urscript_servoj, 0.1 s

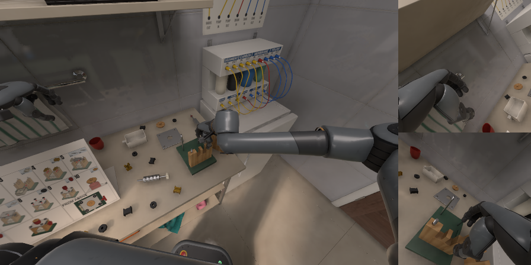R joints 77 47 -89 115 43 -51 65, 532 53 163, 0 0 -100, 80 60 0, 55, tips 17 11 123, 27 82 125, 6 82 125, -16 82 120. L joints -66 62 70 139 64 -44 34, 399 520 388, 40 12 -91, -88 -22 -41, 38, tips 17 -20 124, 26 -74 125, 6 -74 125, -13 -40 67. Torso joints 696. Base. Camera 129 13 650, 68 11 -73, 16 -99 0
servoj([1.3370, 0.8198, -1.5540, 2.0056, 0.7585, -0.8966, 1.1408]) # right
rq_move(110) # right
set_thumb([0.017, 0.011, 0.123]) # right
set_index([0.027, 0.082, 0.125]) # right
set_middle([0.006, 0.082, 0.125]) # right
set_ring([-0.016, 0.082, 0.120]) # right
servoj([-1.1496, 1.0797, 1.2228, 2.4305, 1.1116, -0.7663, 0.5927]) # left
rq_move(155) # left
set_thumb([0.017, -0.020, 0.124]) # left
set_index([0.026, -0.074, 0.125]) # left
set_middle([0.006, -0.074, 0.125]) # left
set_ring([-0.013, -0.040, 0.067]) # left
set_torso([0.696])
set_base([0.000, 0.000, 0.0000])

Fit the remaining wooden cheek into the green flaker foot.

servoj([1.3067, 0.8244, -1.5366, 2.0007, 0.7043, -0.9886, 1.2744]) # right
rq_move(106) # right
set_thumb([0.017, 0.010, 0.123]) # right
set_index([0.027, 0.083, 0.125]) # right
set_middle([0.006, 0.083, 0.125]) # right
set_ring([-0.016, 0.083, 0.120]) # right
